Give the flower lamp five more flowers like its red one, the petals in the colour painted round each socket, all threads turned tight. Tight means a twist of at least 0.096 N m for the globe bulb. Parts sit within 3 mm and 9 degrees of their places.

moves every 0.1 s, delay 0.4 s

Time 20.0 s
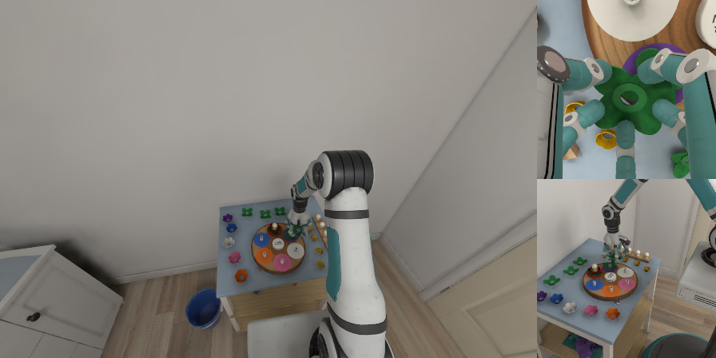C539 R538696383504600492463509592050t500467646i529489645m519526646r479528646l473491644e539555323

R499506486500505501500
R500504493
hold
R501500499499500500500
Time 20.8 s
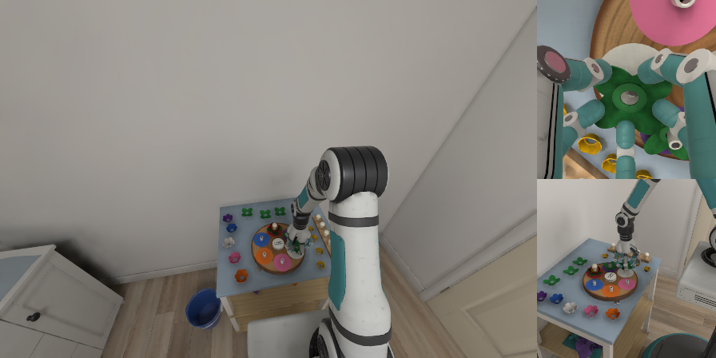C539 R535698367502600490483510598050t500467646i529489645m519526646r479528646l473491644e538551317

R498503500500504499500
R499504500500502500500
R500504500
R501505500
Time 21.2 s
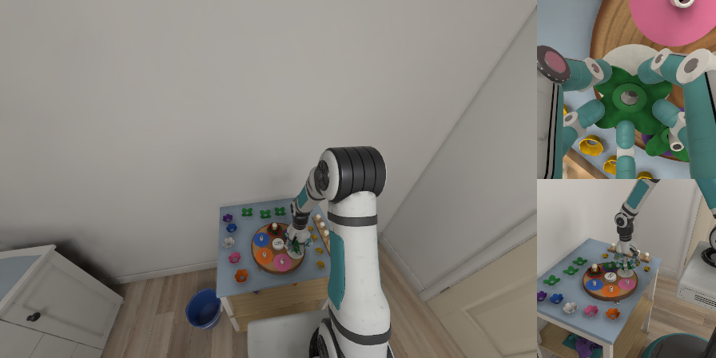C539 R535699367503599490487511599050t500467646i529489645m519526646r479528646l473491644e538551318

R501505499
R501505499
R501505499
R501506499
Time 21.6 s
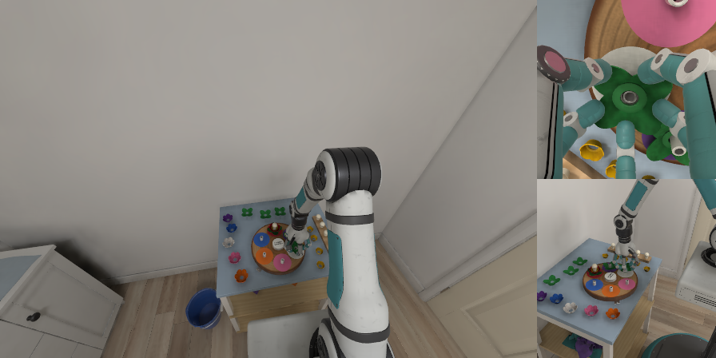C539 R534701367503599490489511599050t500467646i529489645m519526646r479528646l473491644e537553320

R501506499
R501505499
hold
hold
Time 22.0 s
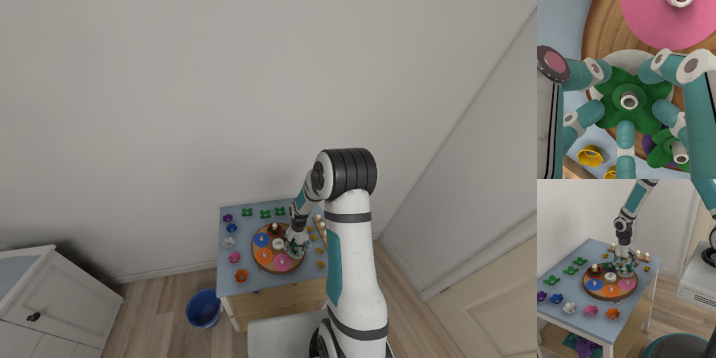C539 R534704367503599490489511599050t500467646i529489645m519526646r479528646l473491644e537554322

hold
R500500499t500502499i498503499m497497498r504496498l499499500
Rt500498500i503501500m501502500r501500499l494498502
Rt500492501i509499501m505507501r498505500l488496503
Rt500491501i511498501m506508501r496507500l488496502
Rt500493501m505507501
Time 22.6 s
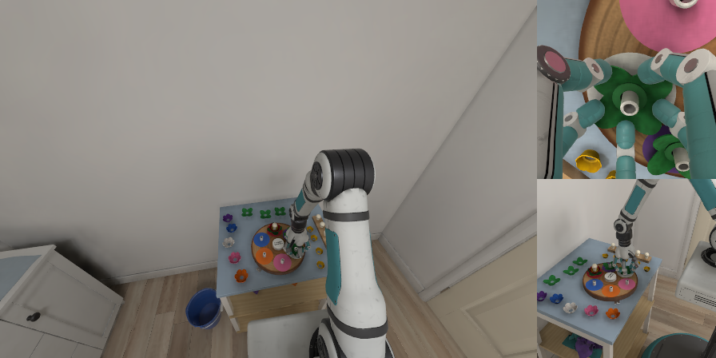C539 R535706367503599490489511599050t500467646i529489645m519526646r479528646l473491644e537555323

hold
hold
hold
R501496500
